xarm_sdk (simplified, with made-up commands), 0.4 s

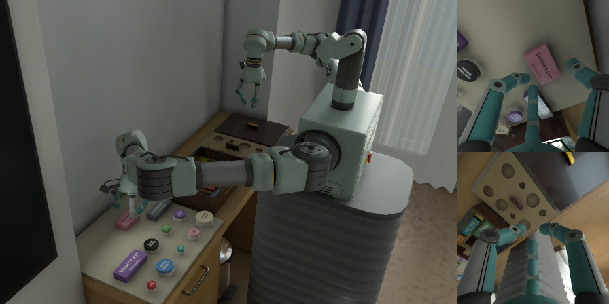R 419 -337 228, 0 0 -100, -94 -34 0, 26, tips 0 -21 147, 18 10 147, -18 10 147. L 548 255 62, 1 3 -100, 100 0 1, 46, tips 0 65 146, 12 -7 146, -12 -6 147. Base. Camera -150 1165 985, 34 -78 -52, -90 -42 5
right.set_servo_cartesian([419.1, -337.3, 227.7, -179.7, 0.0, -70.0])
right.set_gripper_position(155)
right.move_thumb(0.0, -21.3, 146.8)
right.move_index(18.1, 10.3, 146.8)
right.move_middle(-18.0, 10.3, 146.8)
left.set_servo_cartesian([547.9, 255.1, 62.1, 179.6, -1.7, 89.9])
left.set_gripper_position(274)
left.move_thumb(0.0, 65.4, 146.4)
left.move_index(12.2, -6.7, 146.5)
left.move_middle(-11.7, -6.4, 146.5)
base.move(0.0, 0.0, 0.0)

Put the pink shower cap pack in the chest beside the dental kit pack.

right.set_servo_cartesian([419.2, -337.3, 227.6, -179.7, 0.0, -70.0])
right.set_gripper_position(157)
right.move_thumb(0.0, -21.8, 146.9)
right.move_index(18.4, 10.3, 146.9)
right.move_middle(-18.4, 10.4, 146.9)
left.set_servo_cartesian([548.0, 255.3, 52.3, 179.8, -1.4, 90.0])
left.move_thumb(0.0, 64.8, 146.3)
left.move_index(12.3, -6.7, 146.4)
left.move_middle(-11.6, -6.4, 146.3)
